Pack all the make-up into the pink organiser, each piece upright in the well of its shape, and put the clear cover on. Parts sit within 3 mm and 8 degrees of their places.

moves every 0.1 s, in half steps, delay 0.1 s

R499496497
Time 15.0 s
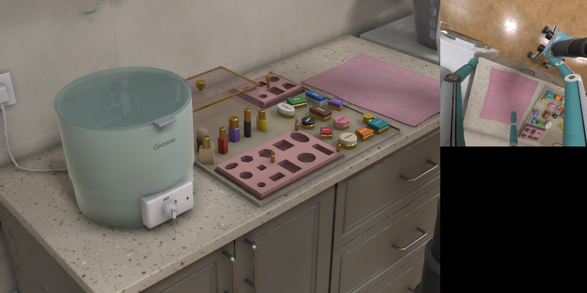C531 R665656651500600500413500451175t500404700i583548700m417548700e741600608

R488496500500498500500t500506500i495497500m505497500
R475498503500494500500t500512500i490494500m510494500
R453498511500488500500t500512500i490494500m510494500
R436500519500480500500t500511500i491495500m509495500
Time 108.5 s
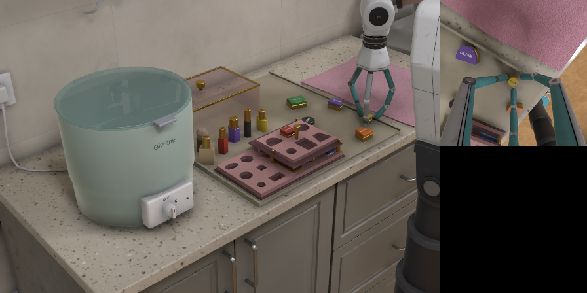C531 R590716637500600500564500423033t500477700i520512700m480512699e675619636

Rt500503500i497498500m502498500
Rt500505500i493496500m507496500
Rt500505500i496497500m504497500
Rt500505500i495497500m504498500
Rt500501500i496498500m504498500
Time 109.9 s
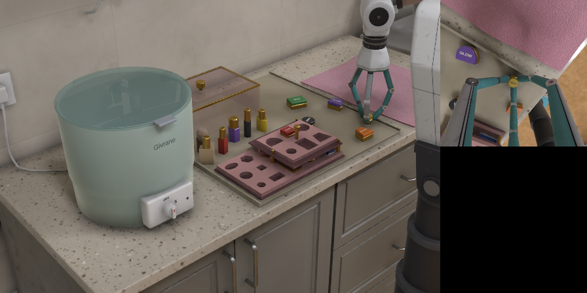C531 R590716637500600500564500423019t500484699i513508699m487508699e675618635

R488418485
R471404470
R452398452
R432408434e443510528
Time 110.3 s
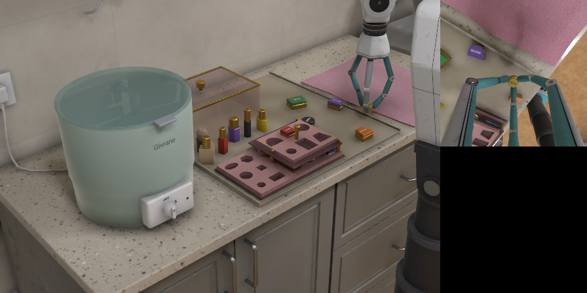C531 R586701634500600500564500423019t500484699i513508699m487508699e674617637

R418424420501502498500e414522536
R409444411e391532538
R402460404e372538536
R400474403
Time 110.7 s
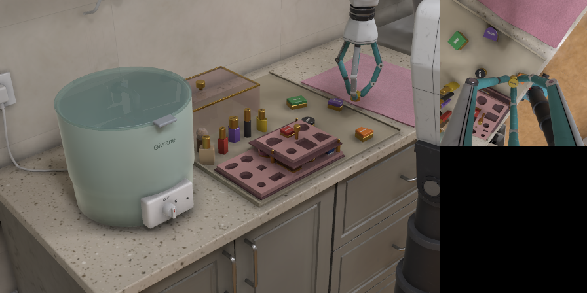C531 R574692623500600501563500422019t500484699i513508699m487508699e657622643

R399484402
R397492401501500498500
R398498399
R397502401
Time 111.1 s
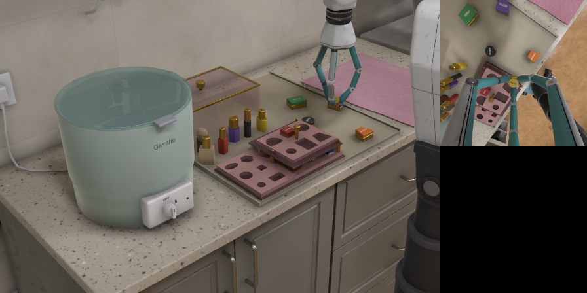C531 R558689608501600501563500422019t500484699i513508699m487508699e632629646

R399508402500502500500e356530481
R402518404e364508479
R411530412e379502474
R430540431
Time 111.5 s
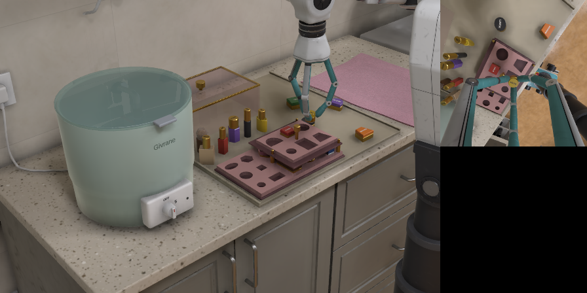C531 R541691593502600501562499422019t500484699i513508699m487508699e608632643

R452548449t500509497i488491495
R474546470
R488538485
R497524493
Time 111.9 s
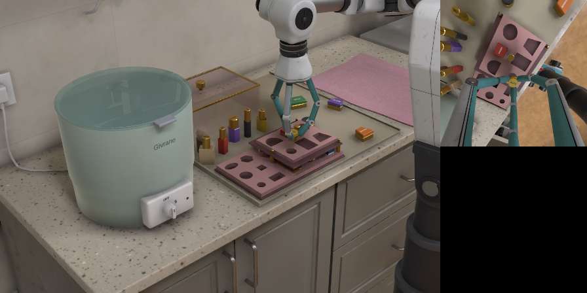C531 R533699585502600501562499422019t500483699i513507699m487508699e600635640

hold
hold
hold
hold
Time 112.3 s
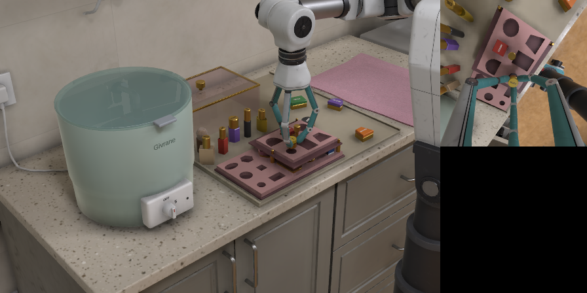C531 R533701585501600501562500422019t500483699i514507699m487508699e601636639

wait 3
R499500497
R499506497
R499510497
R500512496
R500512496
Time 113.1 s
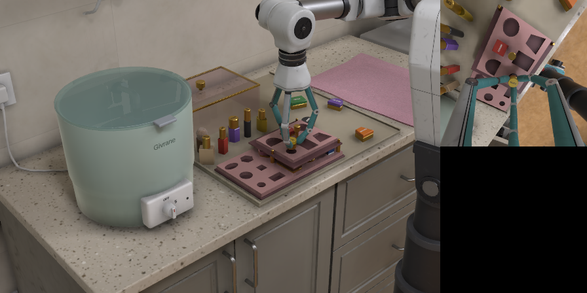C531 R533703585501600501562500422019t500483699i514507699m487508699e601637639

R500512496
R499512497
R501512498
R501512498
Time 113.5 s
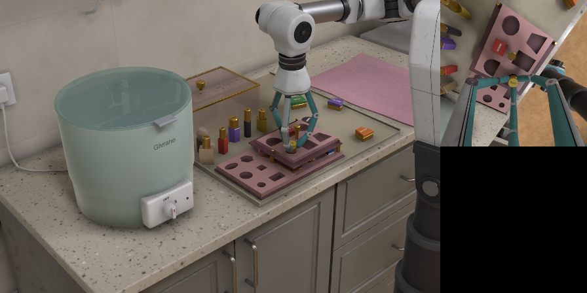C531 R533705585501600501562500422019t500483699i514507699m487508699e601638639

R501512498
R499510497
hold
hold
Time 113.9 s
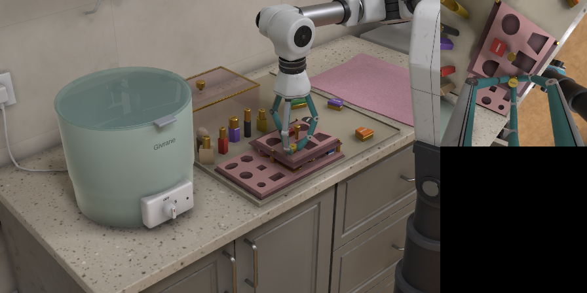C531 R533707585501600501562500422019t500483699i514507699m487508699e602639639

Rt500511497i485491494m513490494
Rt500512496i483490493m515489493
Rt500514496i481489492m517488492
R499498497
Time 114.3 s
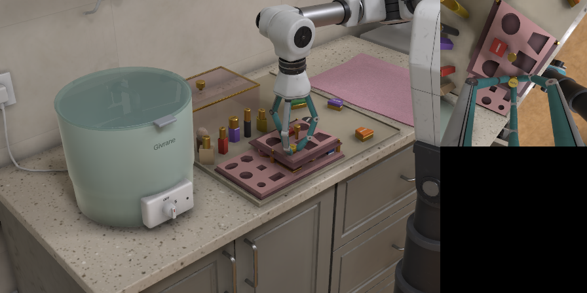C531 R533707585501600501562500422018t500483699i513507699m487507699e602639639

hold
hold
hold
hold
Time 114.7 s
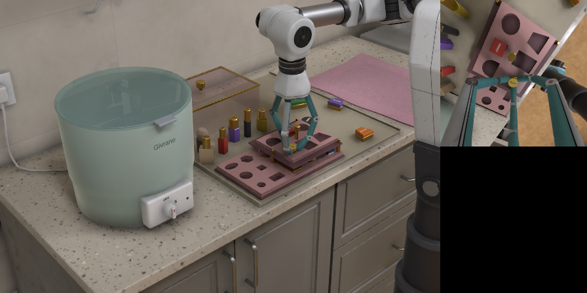C531 R533707585501600501562500422018t500483699i513507699m487507699e602638639

hold
R499500497t500508498i490494497m509494497
Rt500501500i499499500m501499500
Rt500499500i501500500m499500500
Rt500498500i501501500m499501500
R499498497t500498500i502501500m499501500
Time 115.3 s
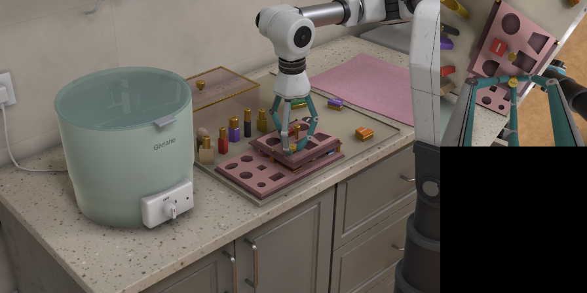C531 R533707585501600501562500422022t500482699i515508699m486508699e602638639

R500496496t500498500m498501500
R500490496
R501482498
R502464501i502501500m498501500
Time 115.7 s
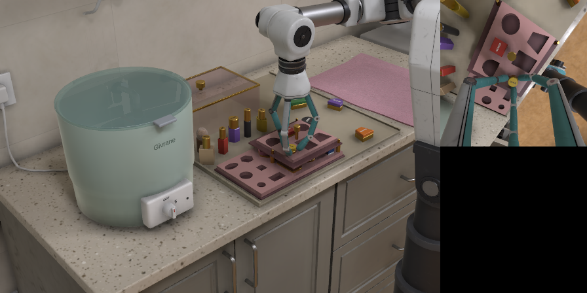C531 R533706585501600501562500422025t500480699i516509699m484509699e601638639

R504448509500496500500t500498500i504502500m496502500
R512436531500490500500t500492500i508505500m492505500
R521434560500482500500m493504500
R529444589500476500500
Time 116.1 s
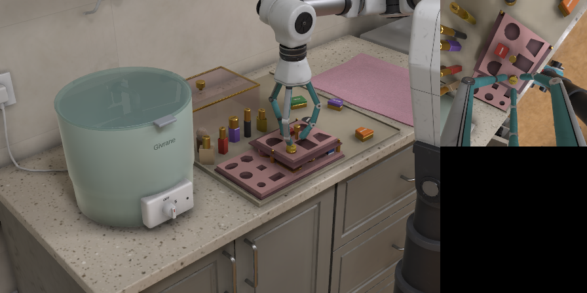C531 R534697589501600501566500425041t500473699i523513699m477513699e604633641

R537460610500470500500
R542476622500466500500
R543488628500464500500
R544502626500462500500
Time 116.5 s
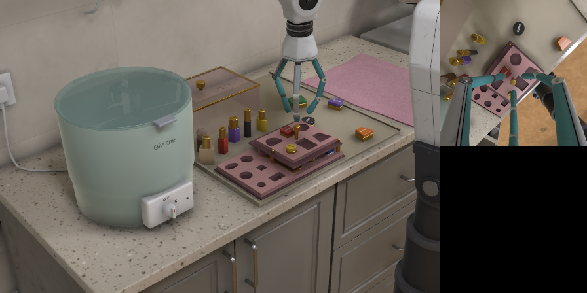C531 R540692608501600500578500437044t500472699i525514699m476514699e619627646

R542516625500462500500
R539538616500464500500
R536558605500466500500
R527574578502470501500
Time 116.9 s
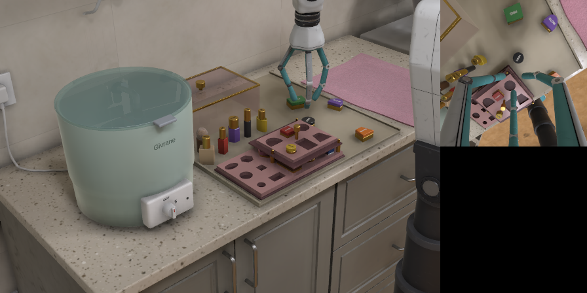C531 R547697627501600500589499454044t500472699i525514699m476514699e633626646

R518580554501476503500
R511572528502484501500
R504554512502490501500
R502532501
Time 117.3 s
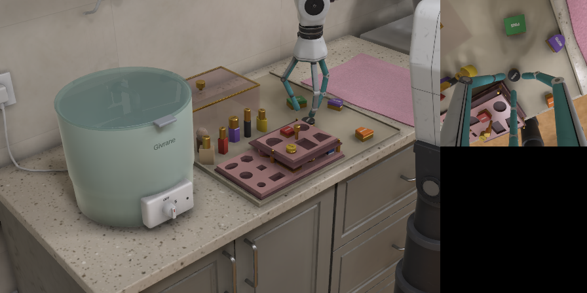C531 R550709635501600500594499465044t500472699i525514699m476514699e637629645

R499514497
hold
hold
hold
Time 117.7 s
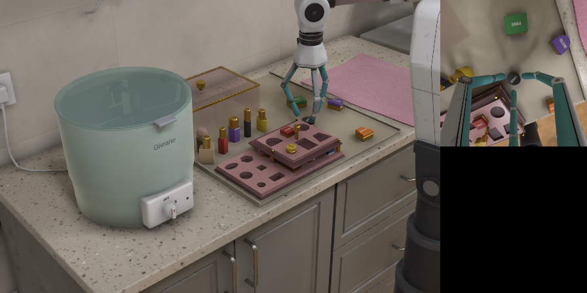C531 R549711635500600500594500465044t500472699i525514699m476514699e637629645

hold
R502504497
R502510497
R501520498
R499524497
R499522497
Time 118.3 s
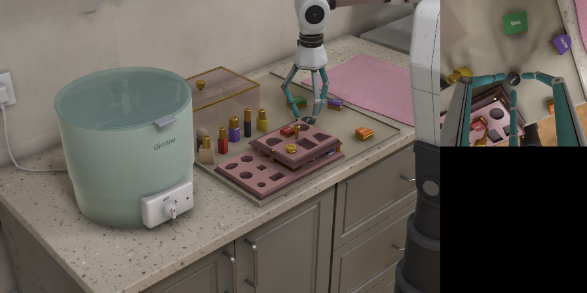C531 R550714635500600500594500465044t500472699i525514699m476514699e637630645

R499518497
hold
hold
hold
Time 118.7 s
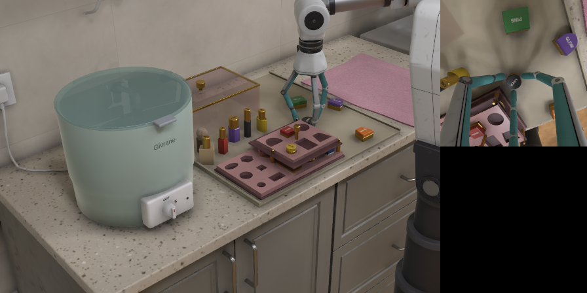C531 R550717635500600500594500465044t500472699i525514699m476514699e637631645

Rt500502500i498499500m502499500
Rt500507500i496498500m506496500
Rt500509500i496498500m503498500
Rt500504500i496498500m503498500
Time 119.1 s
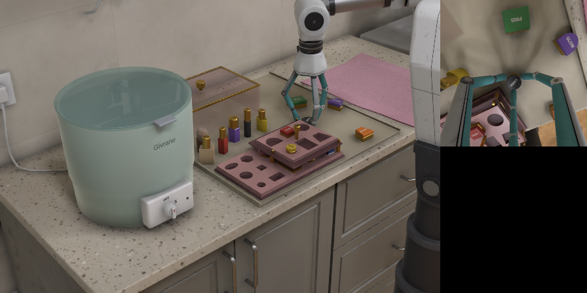C531 R550717635500600500594500465034t500478699i522513700m480512699e637631645

Rt500499500i500499500m504498500
Rt500498500
Rt500504499i495497498m503498499
Rt500510497i487493496m509495496
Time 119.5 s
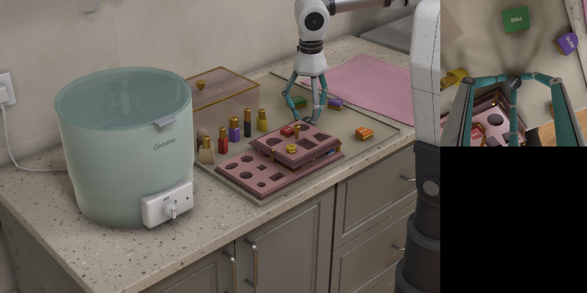C531 R550717635500600500594500465034t500477699i522512699m481511699e637631645

Rt500512497i485492496m512493496
Rm513493496
hold
Rt500509498
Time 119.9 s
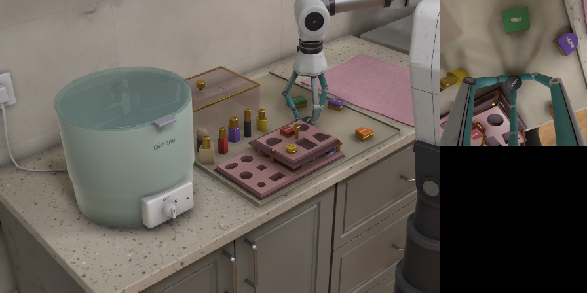C531 R550717635500600500594500465031t500479699i520512699m482511699e637631645

hold
hold
R499484497
R500468496
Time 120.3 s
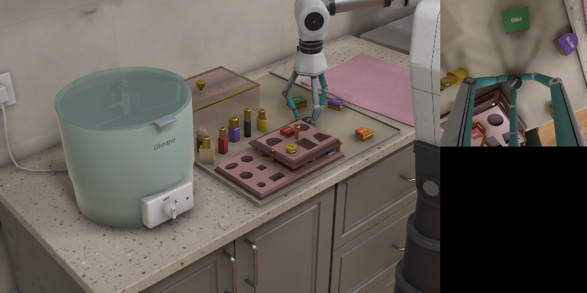C531 R550716635500600500594500465031t500479699i520512699m482511699e637631645

R498442492
R498422485500502500500e502468508
R489408465
R482408442
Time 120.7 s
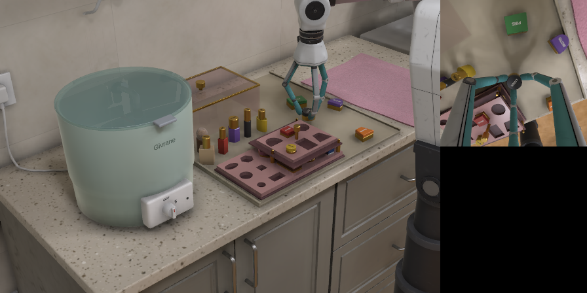C531 R549706633500600500594500465031t500479699i520512699m482510699e637627646

R473430415500502500500
R468458400
R470486404
R476506421
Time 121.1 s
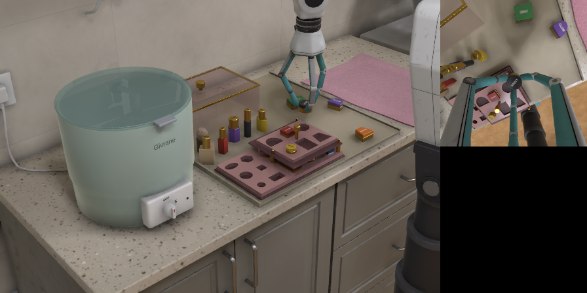C531 R544698619500600501593501464031t500479699i520512699m482510699e629627646

R485518448498502499500
R494524472i486492495m513495496
R498518487
hold
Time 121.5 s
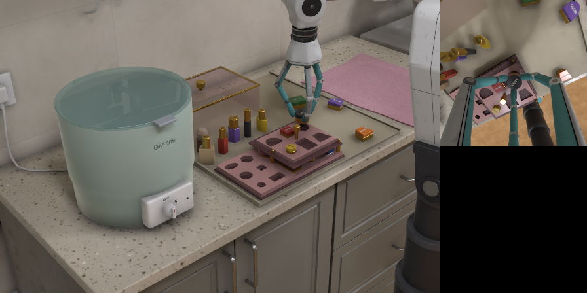C531 R542701613500600500593500463031t500479699i520512699m482511699e625629646

hold
hold
Rt500510497i485491495m513493496
hold
Ri484491495m513492496
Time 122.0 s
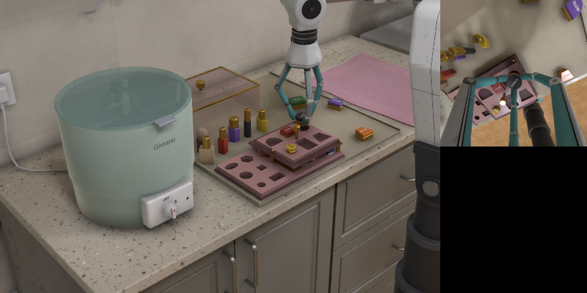C531 R542701613500600500593500463031t500480699i520512699m482511699e625629646

Ri483491494m514492495
Rt500511497
hold
hold
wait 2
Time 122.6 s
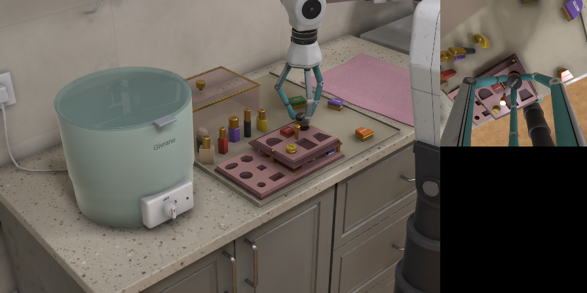C531 R542701613500600500593500463031t500480699i520512699m482511699e625629646

hold
R499500497
R498504499
R498510499502498501500
R500512500
R501512498
R501510498
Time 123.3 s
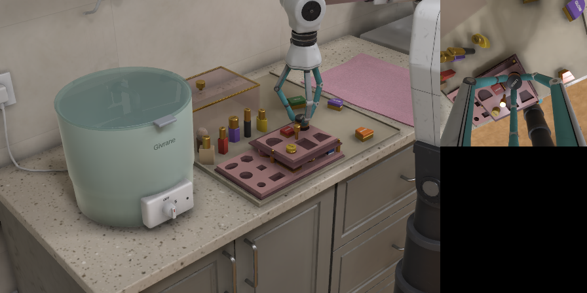C531 R542703613500600500593500464031t500480699i520512699m482511699e625630645

R499510497
R499510497
R500512496
R500512496m515493495
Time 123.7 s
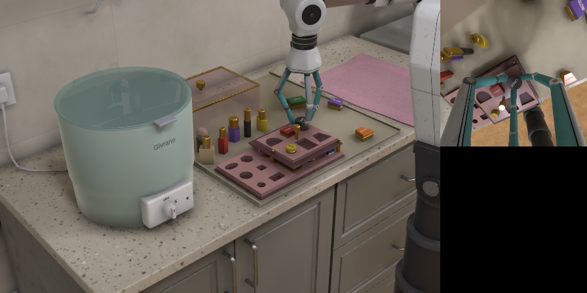C531 R542706613500600500593500464031t500480699i520512699m482511699e625631645

R500510496
hold
Rt499512497i482490494m516493495
Rt499513496i481489493m518492494
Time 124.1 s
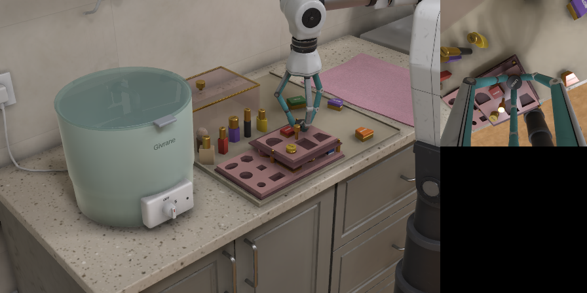C531 R542707613500600500593500464031t500480699i520512699m482511699e625632645

R499498497i480489493
Rm518491494
hold
hold
hold
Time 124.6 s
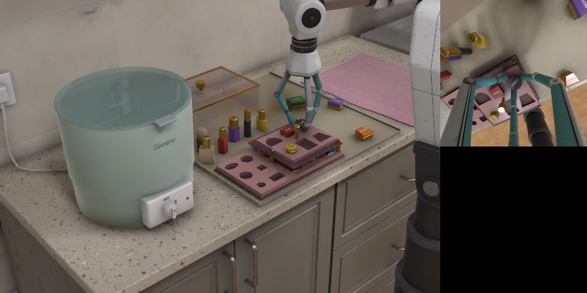C531 R542707613500600500593500464030t500480699i520512699m482511699e625632645

hold
Rt500509498i486492496m513494496
R501500498t500503499i496498499m504498499
Rt500499500i501500500m499500500
R501498498t500499500i501501500m499501500
Rt500498500i502501500m499501500
R499494497t500498500i502501500m498501500
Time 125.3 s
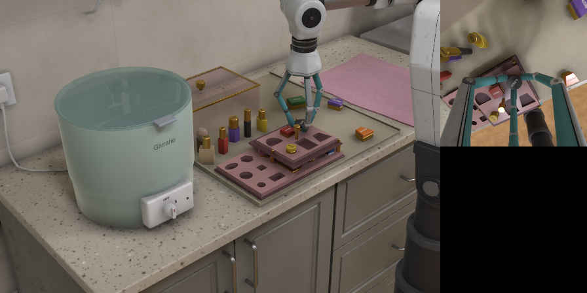C531 R542707613500600500593500464035t500478699i522513699m480512699e625631645

R499488497t500497500i503502500m497502500
R499480497
R500470500t500494500i504502500m495503500
R501462503500498500500t500494500
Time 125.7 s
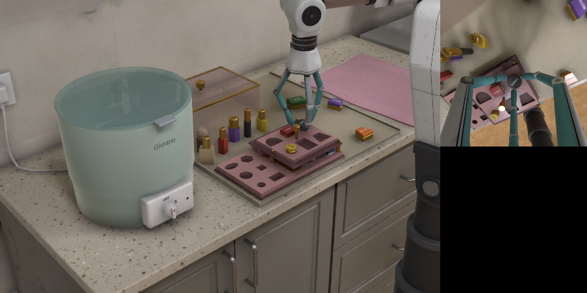C531 R542704614500600500593501464043t500474699i525515699m477514699e625631645

R502462513500494500500m496502500
R501468524500490500500
R503476533501486498500
R503482537500480500500
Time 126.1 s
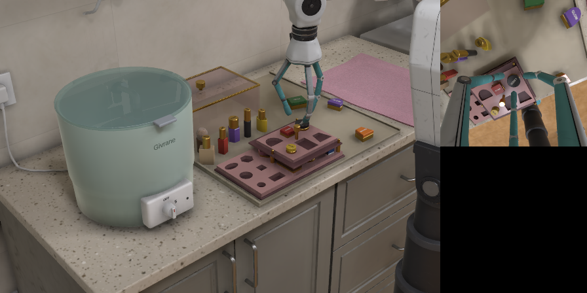C531 R543699617500600500595500468050t500469699i527516699m473516699e626628646

R503486540500474500500
R502490542500468500500
R502492542500462500500
R503494540500458500500
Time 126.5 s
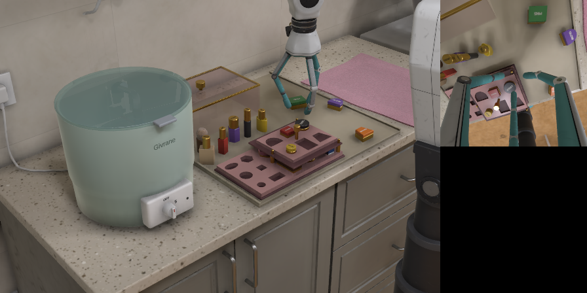C531 R543698624500600500599500484050t500469699i527516699m473516699e629626646

R503496540500454500500
R503496540500452500500
R502496542502452501500
R502496542502452501500
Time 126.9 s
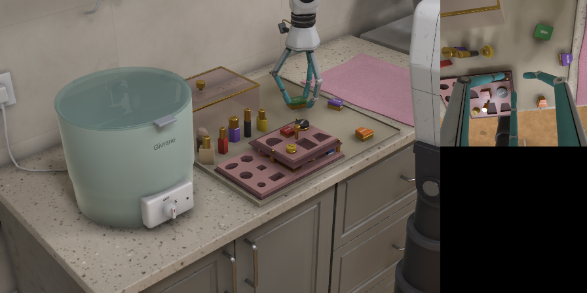C531 R543697631500600500599500510050t500469699i527516699m473516699e631625647

R502498542502452501500
R503498540501450498500
R503498540501450498500
R502498542500450500500
